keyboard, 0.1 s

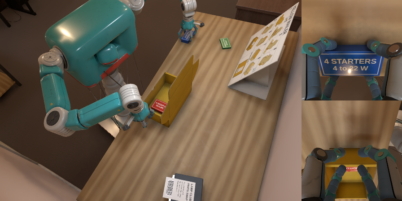R -124 803 432, 8 99 13, -22 -11 97, 34, tips 0 -24 123, 23 0 123, 0 23 123, -24 0 123. L 129 921 1069, 0 100 0, 29 0 -96, 70, tips 0 42 123, 41 0 123, 0 -41 123, -41 0 123. Base. Camera 939, -10 83 54, 99 12 0

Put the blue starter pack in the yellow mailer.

L> a1 r23 s5 e1 x14
